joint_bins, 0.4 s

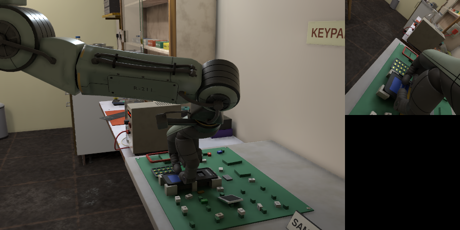R joints 6 10 73 36 -96 -109, 468 75 19, 0 3 -100, -23 97 3, 3, tips 22 41 128, 24 73 130, 8 52 90, -13 48 79. Torso joints 826. Base. Camera 397 -592 342, 7 96 -26, 100 -8 -1

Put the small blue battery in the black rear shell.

128 125 140 129 121 133 15 127 127 128 128 128 128 128 128 128 128 128 128 128 128 128 128
